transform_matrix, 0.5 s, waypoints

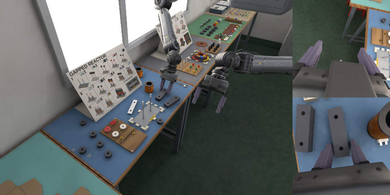R 338 -322 20, 47 2 -88, 3 -100 0, 45. L 563 0 237, 71 0 -71, 0 -100 0, 94. Base. Camera 1183 131 799, -61 -44 -66, -57 82 -1
right matrix: 0.882 0.032 0.470 0.338 0.026 -0.999 0.018 -0.322 0.470 -0.003 -0.882 0.020; gripper: 0.045
left matrix: 0.709 0.003 0.706 0.563 -0.001 -1.000 0.005 0.000 0.706 -0.004 -0.709 0.237; gripper: 0.094
base: 0.000 0.000 0.000

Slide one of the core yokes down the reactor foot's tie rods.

right matrix: 0.882 0.031 0.470 0.338 0.026 -1.000 0.017 -0.322 0.471 -0.003 -0.882 0.029; gripper: 0.024
